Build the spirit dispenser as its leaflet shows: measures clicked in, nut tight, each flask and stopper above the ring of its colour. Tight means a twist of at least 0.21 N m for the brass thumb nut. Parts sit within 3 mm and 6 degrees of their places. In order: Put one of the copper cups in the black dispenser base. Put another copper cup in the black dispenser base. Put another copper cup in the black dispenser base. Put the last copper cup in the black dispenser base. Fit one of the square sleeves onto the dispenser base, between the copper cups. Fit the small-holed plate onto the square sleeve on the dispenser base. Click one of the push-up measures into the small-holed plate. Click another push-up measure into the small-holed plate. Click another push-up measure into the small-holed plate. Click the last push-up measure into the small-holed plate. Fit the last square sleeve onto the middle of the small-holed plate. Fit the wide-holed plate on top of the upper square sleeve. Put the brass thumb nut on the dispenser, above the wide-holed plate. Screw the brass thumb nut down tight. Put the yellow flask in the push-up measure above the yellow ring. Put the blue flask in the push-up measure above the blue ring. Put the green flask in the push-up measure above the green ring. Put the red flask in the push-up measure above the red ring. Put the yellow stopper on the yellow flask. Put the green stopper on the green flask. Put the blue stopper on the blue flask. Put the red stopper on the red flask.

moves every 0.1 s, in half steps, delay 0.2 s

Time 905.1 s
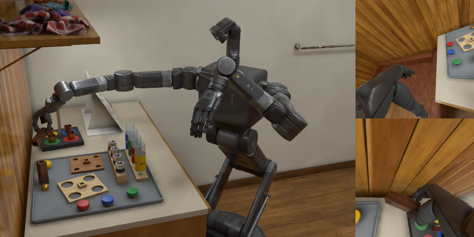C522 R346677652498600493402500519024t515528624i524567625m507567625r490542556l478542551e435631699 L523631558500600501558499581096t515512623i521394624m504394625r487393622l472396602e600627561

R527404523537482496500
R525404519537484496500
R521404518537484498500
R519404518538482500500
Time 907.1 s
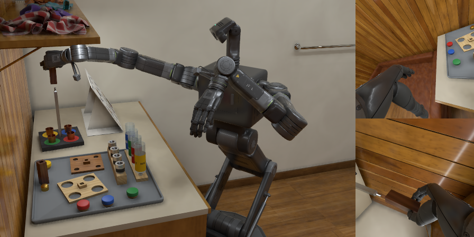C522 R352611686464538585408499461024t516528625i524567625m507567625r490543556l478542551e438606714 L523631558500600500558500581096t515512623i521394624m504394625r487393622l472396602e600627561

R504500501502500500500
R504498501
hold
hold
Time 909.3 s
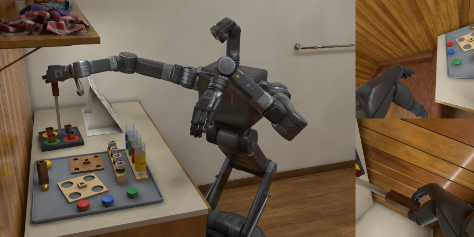C522 R352628687461533586409501458024t515528625i524567625m506567626r490543556l478542551e437614720 L523631558500600500558499581096t515512623i521394624m504394625r487393622l472396602e600627561

R504576501
R504576501
R502574500
R504576501
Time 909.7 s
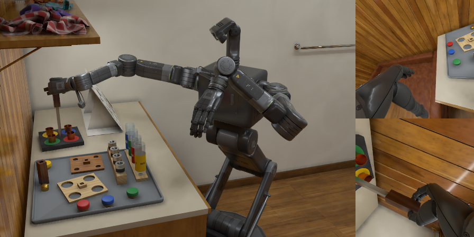C522 R352643687461533586409501458024t515528625i524567625m506567626r490543556l478542551e436617721 L523631558500600500558499581096t515512623i521394624m504394625r487393622l472396602e600627561

R504574501
R504576501e498518489
R502576500e497518483
R502574500e497518481
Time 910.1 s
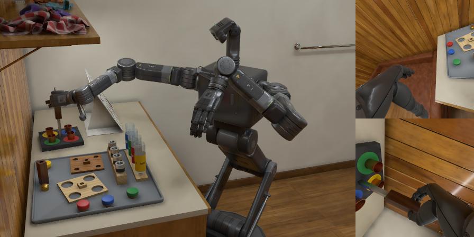C522 R352659687461533586409501458024t515528625i524567625m506567626r490543556l478542551e435622720 L523631558500600500558500581096t515512623i521394624m504394625r487393622l472396602e600627561

R504570501
R504560501
R504548501
R502536500
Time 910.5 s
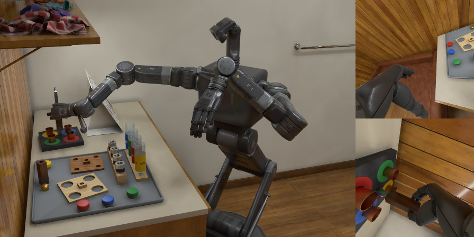C522 R352674687461533586409501458024t515528625i524567625m506567626r490543556l478542551e435626717 L523631558500600500558499581096t515512623i521394624m504394625r487393622l472396602e600627561

R502524500
R504516501
R504506501
hold
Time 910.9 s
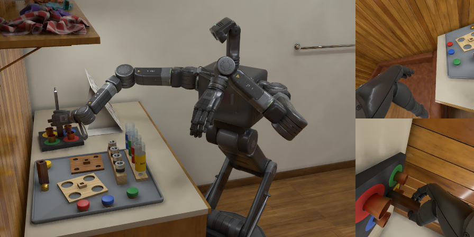C522 R352682687461533586409501458024t515528625i524567625m506567626r490543556l478542551e434630714 L523631558500600500558500581096t515512623i521394624m504394625r487393622l472396602e600627561

hold
Rt500516495i499492498m499491497
R502498500500498500500t500506499i500497499m500497499
R502496500t500499500i500501500m500501500
Rt500499500i500502500
R502494500t500499500i500502500m500502500
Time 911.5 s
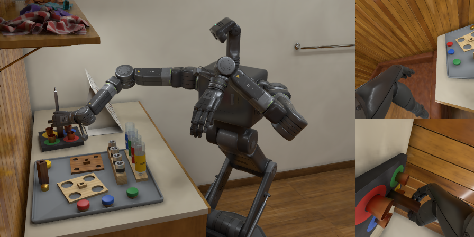C522 R352682687460533585410501457025t515527625i524567625m506567626r490543556l478542551e434630714 L523631558500600500558499581096t515512623i521394624m504394625r487393622l472396602e600627561

Rt500498500i500502500m500502500
Rt500494500i500505500m500506500r500499501l500499501
R504494501t500491499i500508500m500508499r500500503
Ri500505500r500499504l500499504
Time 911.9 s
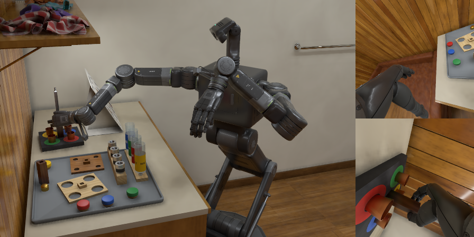C522 R352682687460533585410502457030t515525625i524570625m506570626r490543556l478542551e435630714 L523631558500600500558499581096t515512623i521394624m504394625r487393622l472396602e600627561

Rt500497500m500503500r500498507l501499504
Rl501499506
R502482500r500500503
R502458500r500500502l500499504
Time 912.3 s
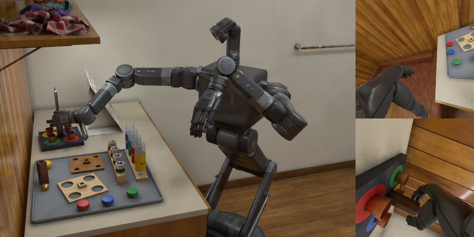C522 R352682687460533585410501457045t515516624i524576625m506577625r490542560l478540554e435630715 L523631558500600500558500581096t515512623i521394624m504394625r487393622l472396602e600627561

R512444488492502497500r500500502l500500502
R527452462479502490500
R541466440468504486500r500499501e499478492
R549478427464504484500e499480484
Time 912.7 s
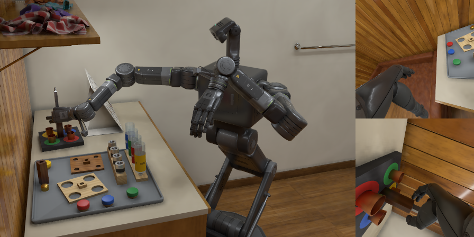C522 R353676686460535585410502457045t515517625i524576625m506577625r490541565l478539559e435628716 L523631558500600500558499581096t515512623i521394624m504394625r487393622l472396602e600627561

R554486420464504484500e499482480
R557492416464504484500
R559496417464504484500
R559500419464504486500
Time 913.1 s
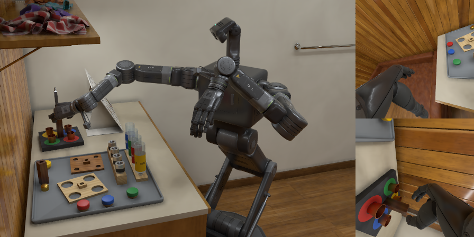C522 R361672672467557575409501459045t515517625i524576625m506577625r490540566l478539559e435624714 L523631558500600500558499581096t515512623i521394624m504394625r487393622l472396602e600627561

R556502424464504486500
R555504430462504485500
R552506436462504483500
R548510443464504486500e500500498
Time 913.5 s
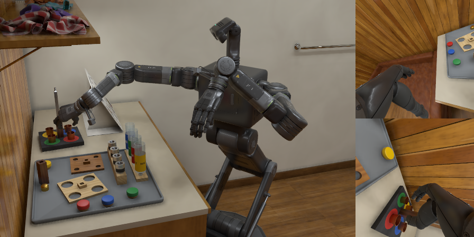C522 R373673655476577559408501461045t515517625i524576625m506577625r490540566l478539559e434623710 L523631558500600501558499581096t515512623i521394624m504394625r487393622l472396602e600627561

R545514451464504486500
R544518459464504486500
R540522466462504485500
R538522470462502487500
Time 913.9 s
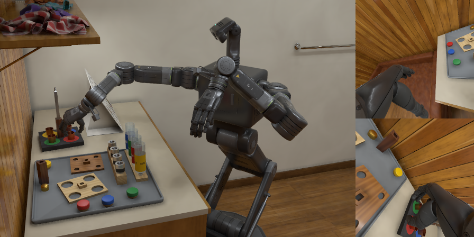C522 R383676642486592537407501463045t515517625i524576625m506577625r490540566l478539559e434624710 L523631558500600500558500581096t515512623i521394624m504394625r487393622l472396602e600627561

R535522474462502487500
R531520473462502485500
R527520474462504485500
R526522476462504487500
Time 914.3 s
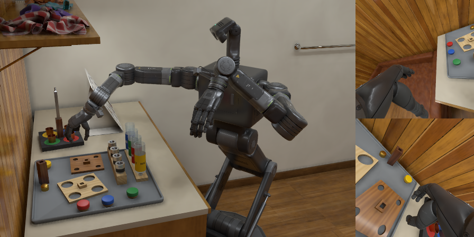C522 R390682635495599512406500465045t515517625i524576625m506577625r490540566l478539559e435627715 L523631558500600500558499581096t515512623i521394624m504394625r487393622l472396602e600627561

R524522478462504487500
R522522479462504487500
R519522483464504488500
R515524486465502490500
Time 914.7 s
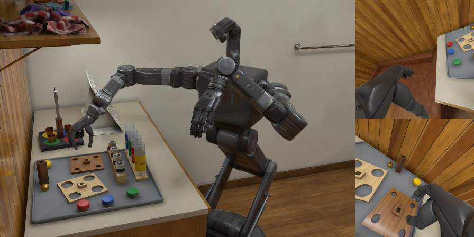C522 R396687629505599486406500467045t515517625i524576625m506577625r490540566l478539559e435631721 L523631558500600501558499581096t515512623i521394624m504394625r487393622l472396602e600627561

R512522492469502491500
R507516497475502492500
R504508501485502495500
R502502500
